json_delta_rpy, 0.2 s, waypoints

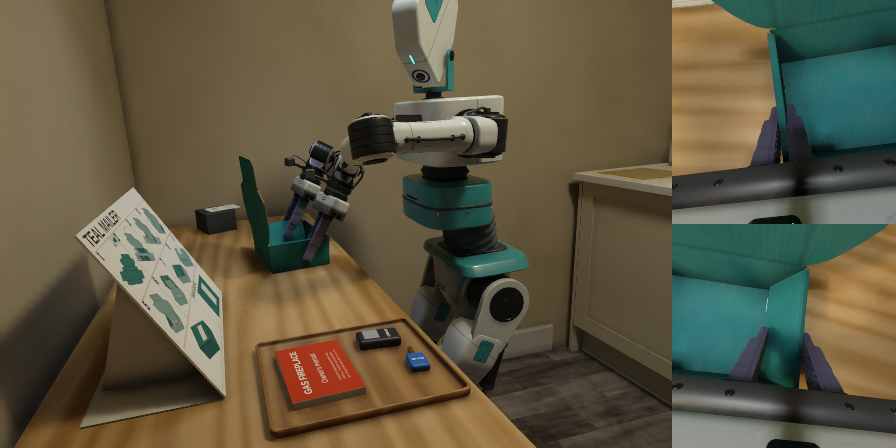R 489 -140 51, 50 5 -86, 14 -99 3, 45. L 455 71 34, 50 8 -86, 15 -99 -1, 9. Base. Camera 591 1208 393, -18 -95 -24, -98 20 -6

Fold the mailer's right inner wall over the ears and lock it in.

{"right": {"position": {"x": 0.9, "y": -3.0, "z": -8.6}, "rotation": {"roll": -0.1, "pitch": 0.1, "yaw": -0.1}, "grip": 0.31}, "left": {"position": {"x": -0.3, "y": -1.5, "z": -2.8}, "rotation": {"roll": -0.8, "pitch": 0.7, "yaw": -1.0}, "grip": 0.00}, "base": {"forward": 0.3, "left": -0.3, "turn_left": 0.0}}
